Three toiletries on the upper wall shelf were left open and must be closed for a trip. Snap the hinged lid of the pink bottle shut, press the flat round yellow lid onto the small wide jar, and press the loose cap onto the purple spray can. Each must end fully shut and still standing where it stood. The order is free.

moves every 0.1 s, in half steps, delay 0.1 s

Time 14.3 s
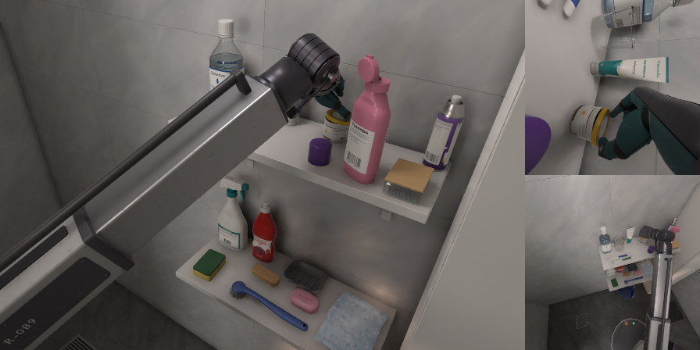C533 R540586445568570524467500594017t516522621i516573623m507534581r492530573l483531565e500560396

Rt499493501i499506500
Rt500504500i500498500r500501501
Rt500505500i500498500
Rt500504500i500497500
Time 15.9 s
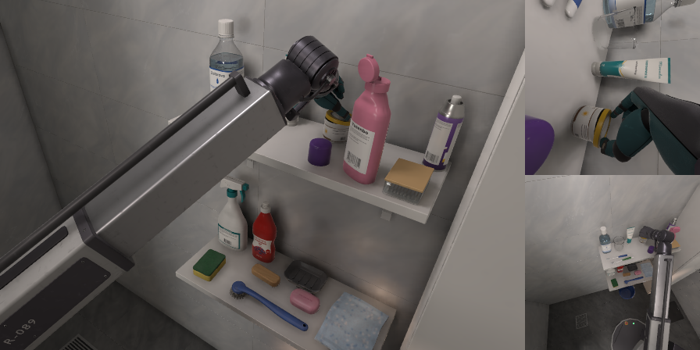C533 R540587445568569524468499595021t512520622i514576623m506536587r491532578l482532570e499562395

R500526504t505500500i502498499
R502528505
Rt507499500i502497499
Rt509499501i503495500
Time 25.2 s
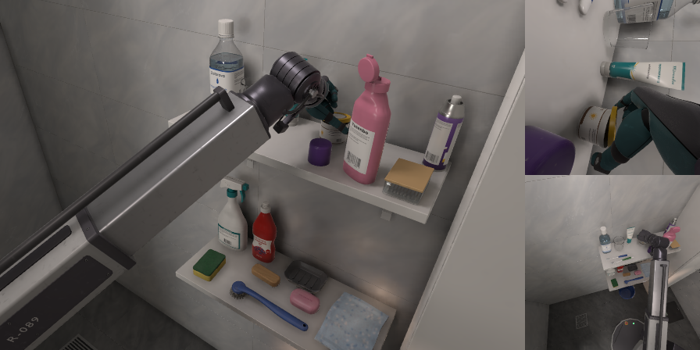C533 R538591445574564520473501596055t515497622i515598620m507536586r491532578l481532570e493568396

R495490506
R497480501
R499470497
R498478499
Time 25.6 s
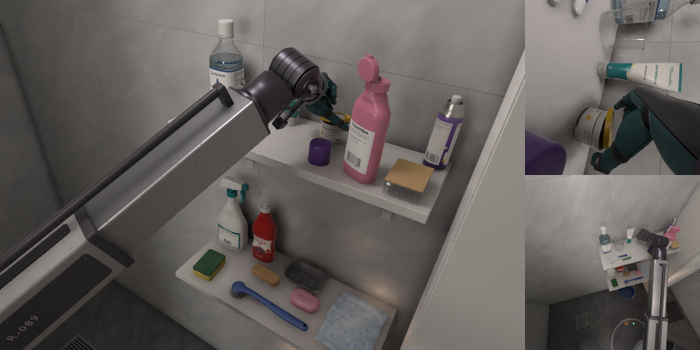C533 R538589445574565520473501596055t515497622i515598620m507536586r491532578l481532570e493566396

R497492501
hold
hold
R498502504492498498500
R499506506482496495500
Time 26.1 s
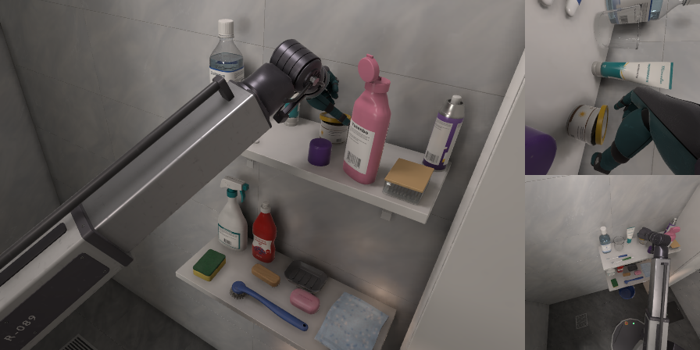C533 R538586445574564520473501596055t515497622i515598620m507536586r491532578l481532570e493563396

R499506506479496496500
R499508506481496497500
R499508506487498498500
R498506504
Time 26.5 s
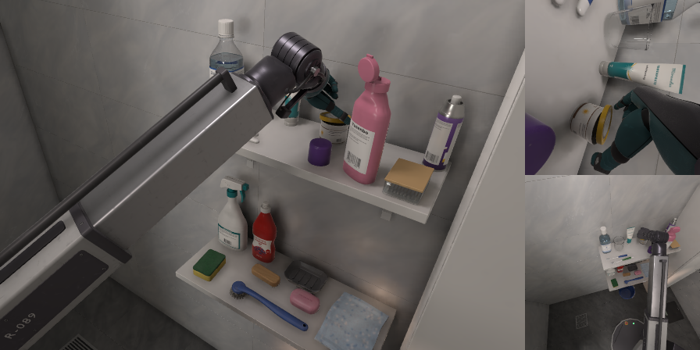C533 R539588445575565513471515594055t515497622i515598620m507536586r491532578l481532570e494561401

hold
R498500504t500501500i500498501
Rt500504500i500495501
Rt500508500i500492502
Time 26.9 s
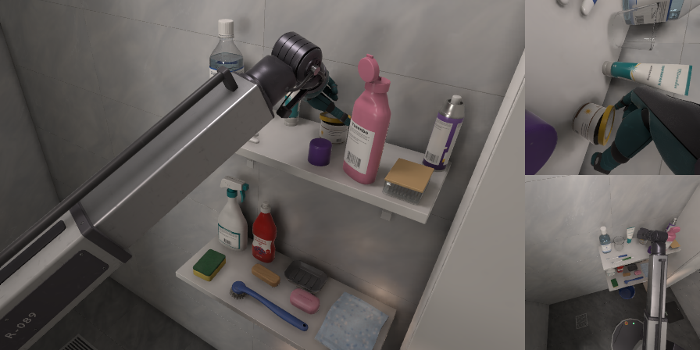C533 R539589445575565512471516594055t515497622i515597621m507536586r491532578l481532570e494561401

R496500503t500510500i500490502
Rt500511500i500492502
Rt500503500i500499500
Rt500507500i500493501m500499498r500499498l501500499
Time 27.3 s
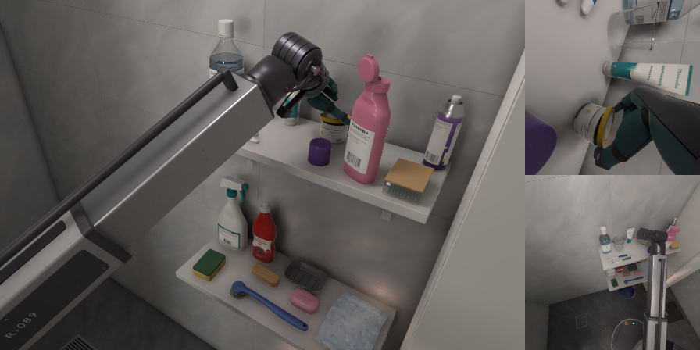C533 R539589445575565512471516594042t515505622i515589622m507536586r491531578l482532570e494561401

Rt501514499i501485501m500498496r500499496l501499496
Rt501519499i501481501m500498496l502499496
Rm500498496r500499496l502499496
Rt501522497i501479500m500498496r500499496l502500496
Rt501523497m500499496r500499496l501500496
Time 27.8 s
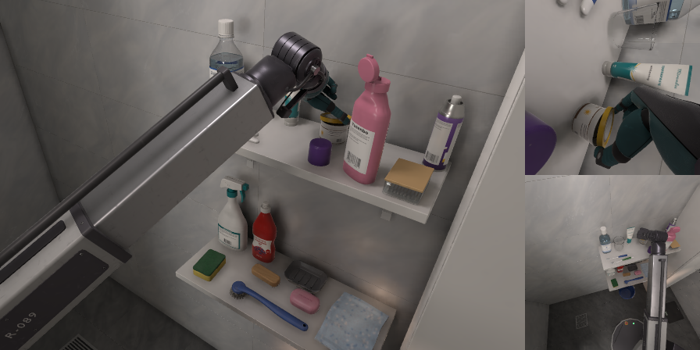C533 R539589445575565512471516594039t515506622i515586623m507534581r491530574l483531564e494561401

Rm500499496r500499496l501499496
Ri502480500m500499496r500499496l500499496
R496496503m500499496r500499496l500500496
R498492504m500499496r500499496
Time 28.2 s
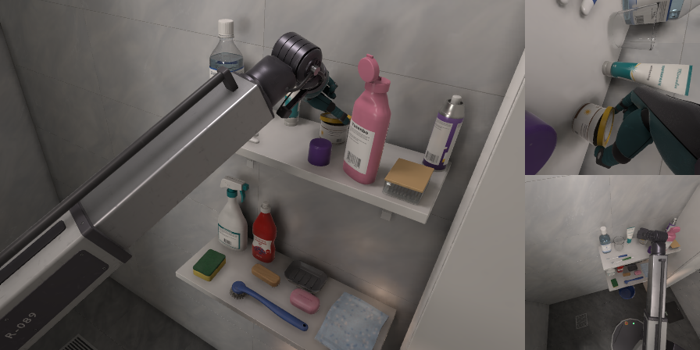C533 R539589445575565512471516594038t515506622i515587623m507532576r492529569l483531559e494561401

R500488500510500498500m500499496r500500496l500500498
R502488496520500497500m500500496r500500496
R503492495521500498500
R502496496521500498500
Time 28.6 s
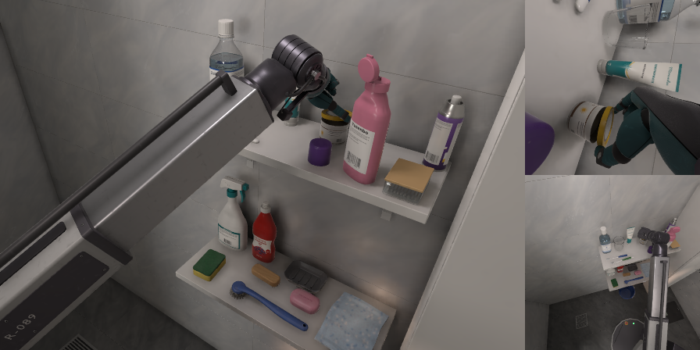C533 R540586445576562519471506595038t515507622i515587623m507532572r492529566l483531557e494563397

R500498500514500498500m500500498r500500497
hold
hold
hold
R494500499505498498500
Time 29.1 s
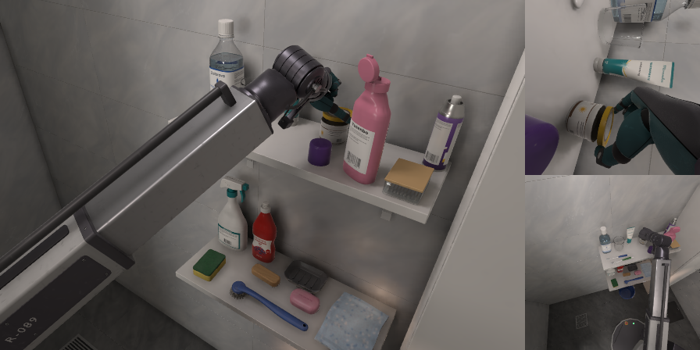C533 R540586444576560523471500596038t515507622i515587623m507532570r492528564l483531556e494565394

R490500497511498497500
R489502495512500495500
R490504497510500494500
R494506499507500495500
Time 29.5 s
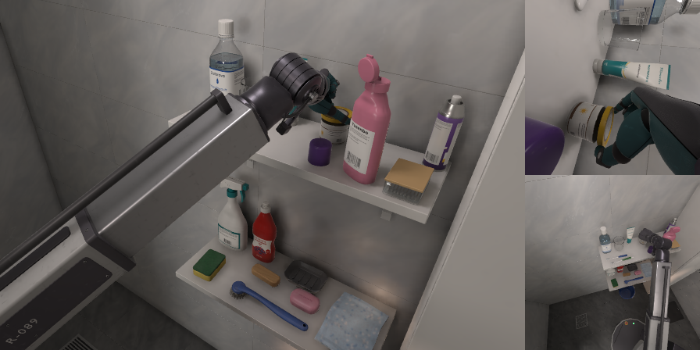C533 R539586444578557527470495595038t515507622i515587623m507532570r492528564l483531556e492568392

R496508500505500496500
R497508501
R498508504
R500504504
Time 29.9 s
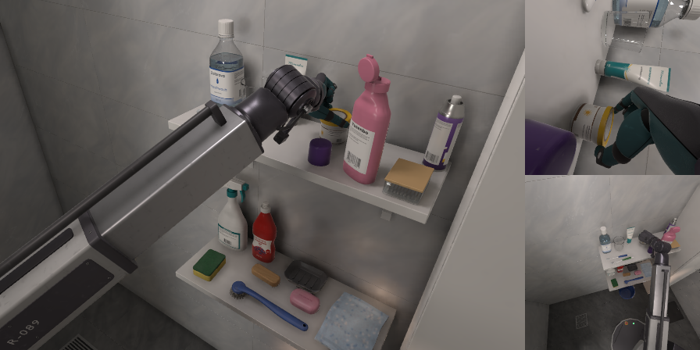C533 R538588443579553530470492595038t515507622i515587623m507532570r492528564l483531556e491572390

R500500504
R501500507
R501500507
R500500504494500504500
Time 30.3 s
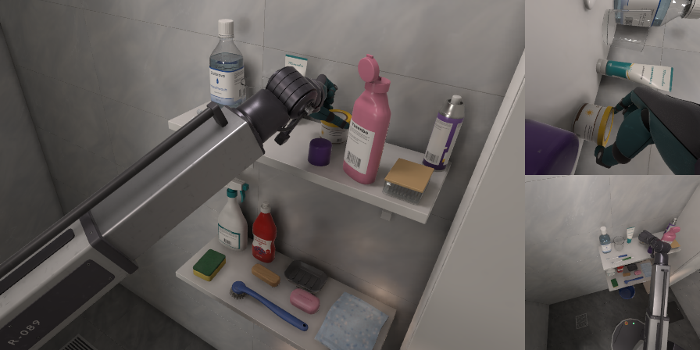C533 R539589444579553530470492595038t515507622i515587623m507532570r492528564l483531556e491572391

R500502504489500508500
R498504504488500510500
R498506504491500509500
R498504504
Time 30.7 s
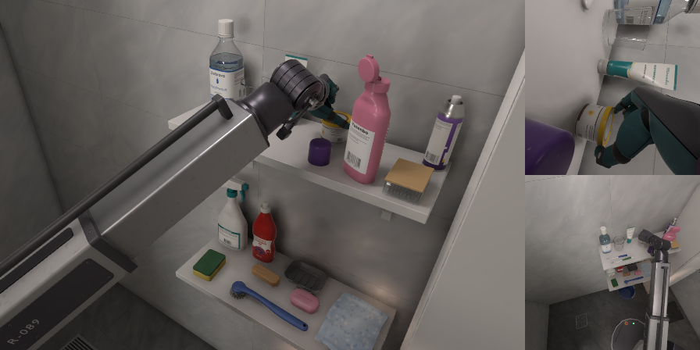C533 R539590444576560526470497595038t515507622i515587623m507532570r492528564l483531556e494569393

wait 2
Rt502511500i501490501r500500499
Rt501500500i501500500r500500499l499500500
Rt500499500i500501500r499500500l500500499
Rr499500500l501500500
Rt500499500i500501500r500500501l501500500
Rr501500500
Rt500495500i500505499m500500501r501500500l500500501
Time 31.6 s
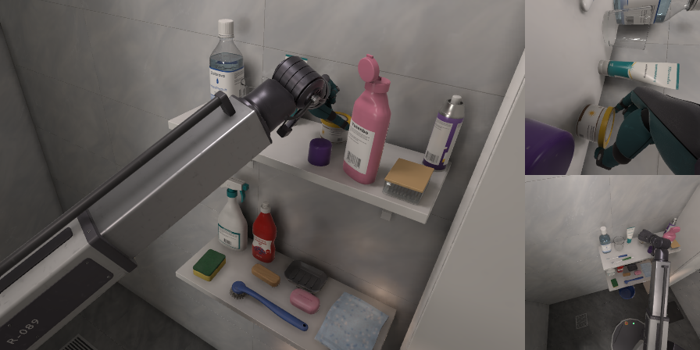C533 R539590444575561525470497595042t514504622i515589622m507532570r492528565l483531556e494569393

Rt501494500i501507499m500501508r500500504l500500506
Rt501496500i501507499m500502509r499502509l500499508
Rt501499500i501503500m500502509l500501507
R496494503m499503509r500501505l500501505
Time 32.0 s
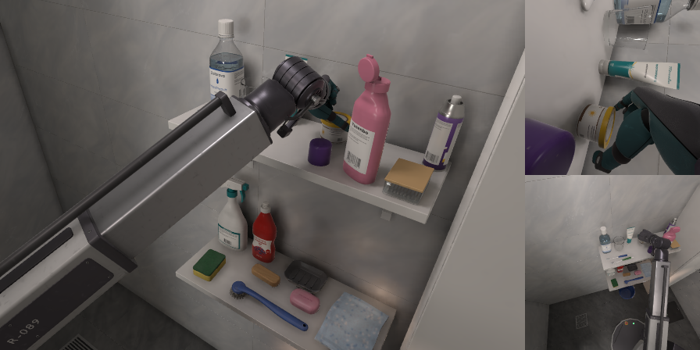C533 R539590444575561525470497595051t515499622i515596621m507533577r492529571l483530562e494569393

R496486503i500499500m499502508r500501503l500501503
R496480503m500502506r500501503
R496480503m500501503r499501504l500501506
R499484493498504499500t500503500i500499500
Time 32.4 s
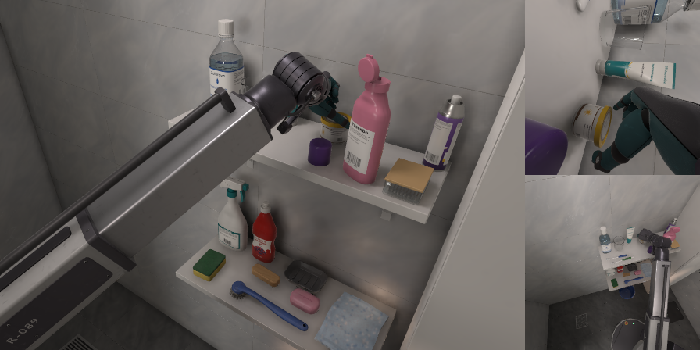C533 R539587444575561525470497595051t515499622i516595621m506536586r492531576l482531566e494566393

R502492474496512495500t500505500i500495501
R504498462496514495500l500501502
R504500462t500504500l500501501
R504506471t500504500i500496501
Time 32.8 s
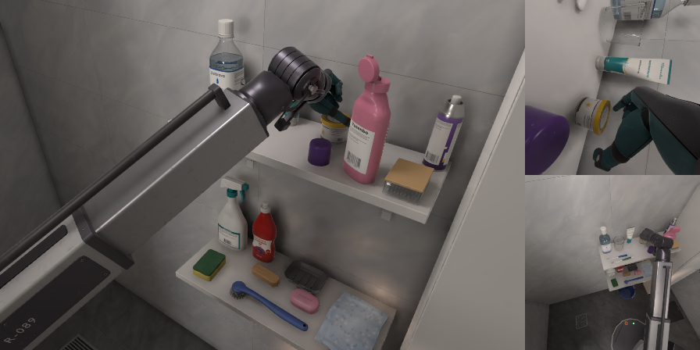C533 R540586439578560519477500597046t515503622i516592622m506536586r491531579l482532570e492565391

R501512485
R500516496
R498516499
R499518502
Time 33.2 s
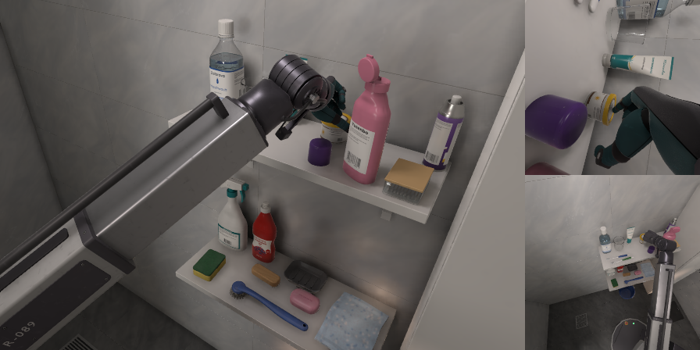C533 R541588434578560518477500597041t515507622i514589622m506536586r491531579l482532570e492568386

R500522504
R500520504i503497501
Ri504496501
R502518505
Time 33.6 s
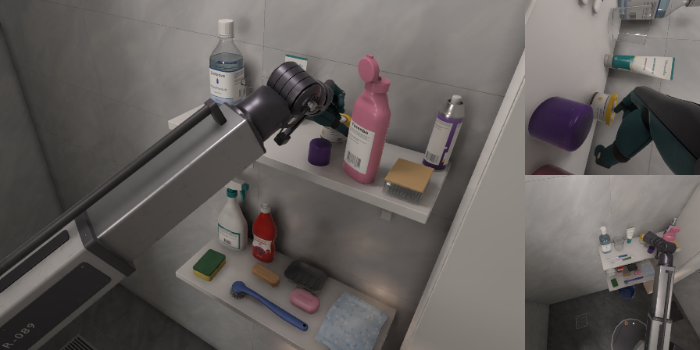C533 R541589434578559520478497597041t515507622i512591621m506536586r491531579l482532570e492570386

Ri505495502
Ri506494502
Ri506493502
hold
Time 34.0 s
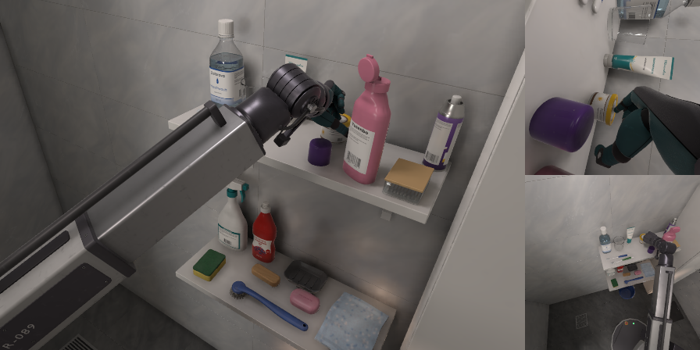C533 R541589434578559520478497597041t515507622i512590622m506536586r491531579l482532570e492570386

R502506505t500494500i508499501
R502484505t500493500i508501501
R498466504495502502500i509502501
R492460503500510504500i505503500
R480460499506518510500i498503499
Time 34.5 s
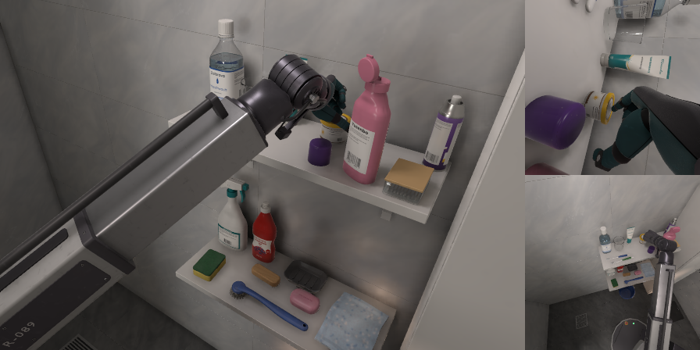C533 R541586434578560518478498598047t515501622i520591622m506536586r491531579l482532570e492566387

R469460495512524513500i495503499
R463464488513526514500t500504500i495497500
R460468482513528514500t500505500
R461466471513528514500
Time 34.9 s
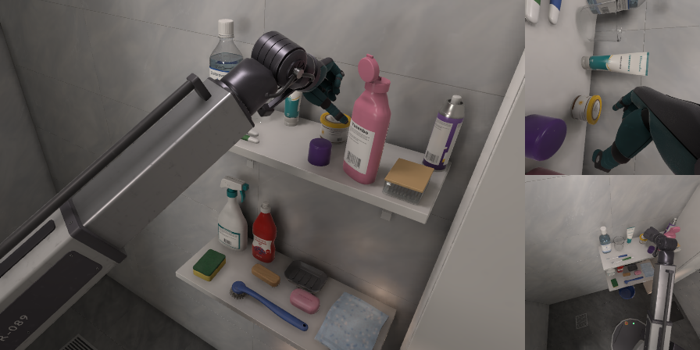C533 R534577431574567509498488599047t515502622i516592622m506536586r491531579l482532570e482557387

R465460459515528514500t500504500i499498500
R471454442514528516500
R477448430514526516500i500497501
R483446424516526517500t500502500i500496501
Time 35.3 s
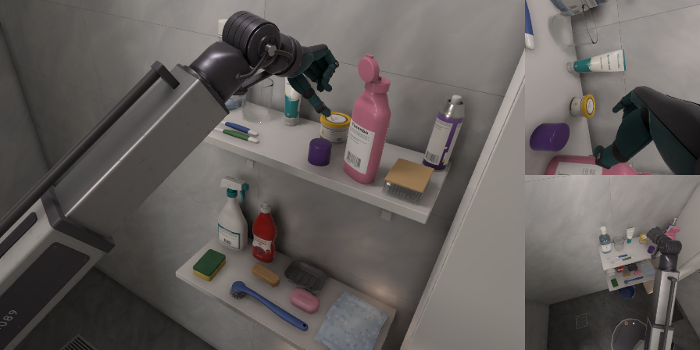C533 R527568420566575503521478595041t515507622i515589622m506536586r491531579l482532570e474549378

R487446419516526517500t500502500
R488448422514526516500t500502500
R487452428514528516500t500502500
R491456439513528514500t500502500i500495500r500500498
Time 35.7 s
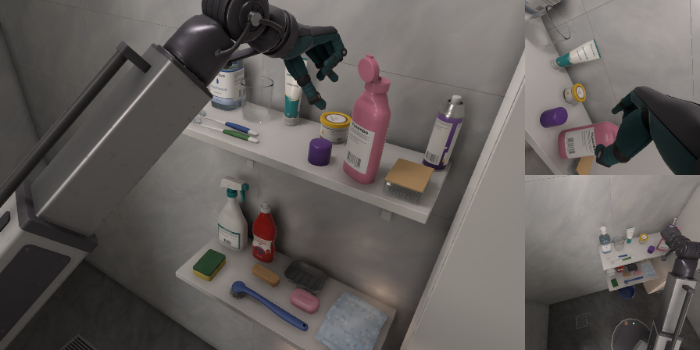C533 R524557402557582500543470585037t515509622i515585623m506536586r491531579l482532570e470538366

R497462449512526513500t500498500i499500500r500500499
R502470465510522512500t500499500i500499500
R509482482507518508500t500501500i500503500
R508490497504510505500t500502500i500501500
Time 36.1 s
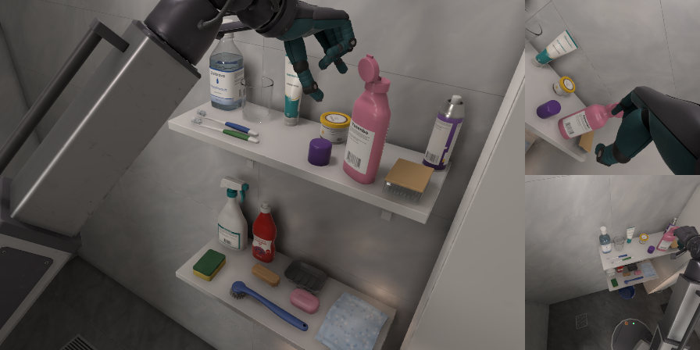C533 R524550392548587499560468573036t515508622i515584623m506536586r491531579l482532570e470531362

R504496502t500501500
hold
hold
hold
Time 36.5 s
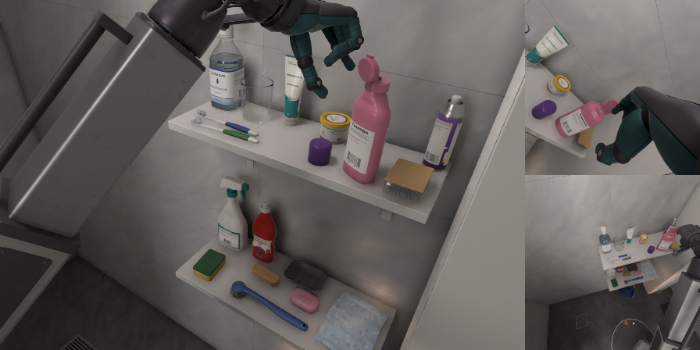C533 R525549391547588499563468571036t515510622i515585623m506536586r491531579l482532570e471531362

R512500513
R526500520
R529496522
R524494519
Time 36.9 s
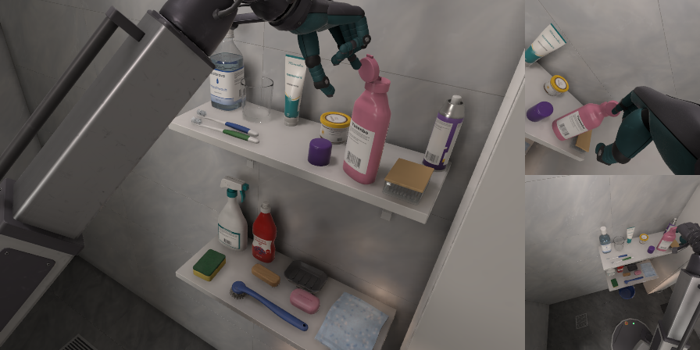C533 R529549394547588498563468571036t515510622i515585623m506536586r491531579l482532570e475530365

R523492516
R523492516
R525498517
R525504517
